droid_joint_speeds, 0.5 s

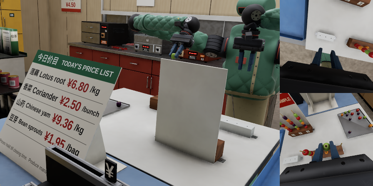R joints 121 65 -105 135 63 -83 -98, 669 -292 294, 70 -13 -70, -18 -98 1, 22. L joints 107 33 -90 101 -74 96 -121, 745 58 290, 0 0 -100, -16 -99 0, 28. Torso joints 611. Base. Camera 1923 207 476, -84 -46 -28, -49 87 5

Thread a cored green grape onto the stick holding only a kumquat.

[-0.03, -0.03, 0.03, 0.09, 0.00, 0.05, 0.00, 0.81, 0.00, 0.00, 0.00, 0.00, 0.00, 0.00, 0.00, 0.75, 0.000, 0.000, 0.000, 0.000]
